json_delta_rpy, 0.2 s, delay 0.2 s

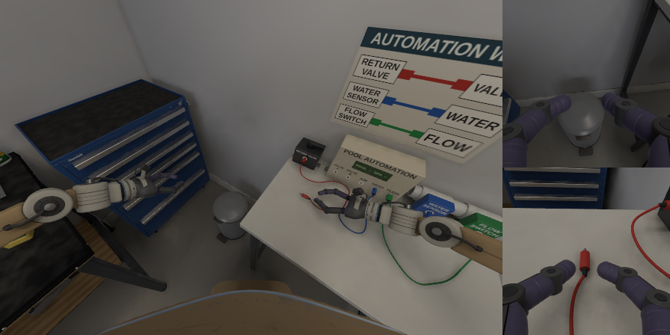R 422 -256 49, 56 72 -41, 79 -61 0, 20, tips 0 -18 146, 0 18 147. L 468 277 91, 63 -53 -56, -64 -76 0, 28, tips 0 22 146, 0 -22 147. Base. Head 0 49. Camera 94 0 591, 66 0 -75, 0 -100 0

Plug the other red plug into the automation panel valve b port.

{"right": {"position": {"x": 2.7, "y": 4.8, "z": -2.4}}, "left": {"position": {"x": -0.3, "y": 0.0, "z": 0.2}}}
